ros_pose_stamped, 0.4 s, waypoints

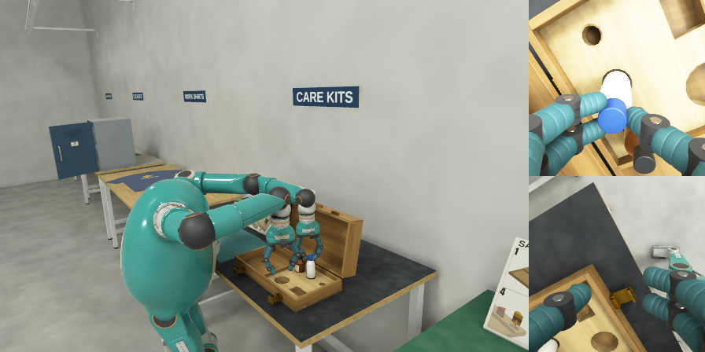R 353 -359 203, 0 0 -100, -100 -1 0, 39, tips 0 -29 145, 12 28 147, -12 28 147. L 499 -148 125, 5 -1 -100, -100 7 -5, 12, tips 0 14 145, 12 -15 146, -12 -15 146. Base. Camera 183 -1411 775, 12 96 -24, 99 -13 -4
right_pose: {position: {x: 0.3533, y: -0.3589, z: 0.2028}, orientation: {x: 0.712, y: -0.703, z: -0.001, w: 0.001}}
right_gripper: {position: 0.0392}
right_thumb: {thumb_x: 0.0000, thumb_y: -0.0285, thumb_z: 0.1451}
right_index: {index_x: 0.0115, index_y: 0.0278, index_z: 0.1466}
right_middle: {middle_x: -0.0115, middle_y: 0.0278, middle_z: 0.1466}
left_pose: {position: {x: 0.4992, y: -0.1478, z: 0.1248}, orientation: {x: -0.680, y: 0.733, z: -0.022, w: 0.013}}
left_gripper: {position: 0.0121}
left_thumb: {thumb_x: 0.0000, thumb_y: 0.0141, thumb_z: 0.1452}
left_index: {index_x: 0.0115, index_y: -0.0155, index_z: 0.1459}
left_middle: {middle_x: -0.0115, middle_y: -0.0145, middle_z: 0.1463}
base: {forward: 0.0000, left: 0.0000, turn_left: 0.000}

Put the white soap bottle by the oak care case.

right_pose: {position: {x: 0.3533, y: -0.3592, z: 0.2029}, orientation: {x: 0.711, y: -0.703, z: -0.001, w: 0.001}}
right_gripper: {position: 0.0398}
right_thumb: {thumb_x: 0.0000, thumb_y: -0.0288, thumb_z: 0.1452}
right_index: {index_x: 0.0115, index_y: 0.0282, index_z: 0.1467}
right_middle: {middle_x: -0.0115, middle_y: 0.0282, middle_z: 0.1467}
left_pose: {position: {x: 0.4983, y: -0.1478, z: 0.1022}, orientation: {x: -0.680, y: 0.733, z: -0.021, w: 0.012}}
left_gripper: {position: 0.0002}
left_thumb: {thumb_x: 0.0000, thumb_y: 0.0045, thumb_z: 0.1410}
left_index: {index_x: 0.0115, index_y: -0.0074, index_z: 0.1429}
left_middle: {middle_x: -0.0115, middle_y: -0.0066, middle_z: 0.1431}
base: {forward: 0.0000, left: -0.0001, turn_left: 0.000}
